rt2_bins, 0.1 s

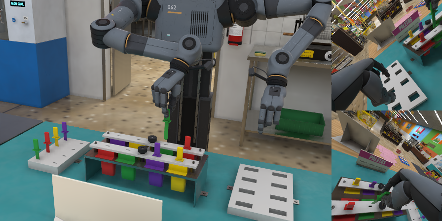R 559 31 240, 6 0 -100, 84 -55 5, 0, tips 16 35 123, 24 53 124, 6 45 64, -13 42 57. L 463 338 196, 1 0 -100, -100 8 -1, 26, tips 17 -17 123, 26 -76 125, 6 -43 74, -13 -40 67. Base. Camera 1538 260 622, -91 -22 -35, -25 97 4

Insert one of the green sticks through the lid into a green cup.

0 128 128 127 128 128 128 255 128 128 128 128 128 128 128 128 128 128 128 128 128 128 128 128 128 128 183 128 128 128 128 128 128 128 128 128 128 128 128 128 128 128
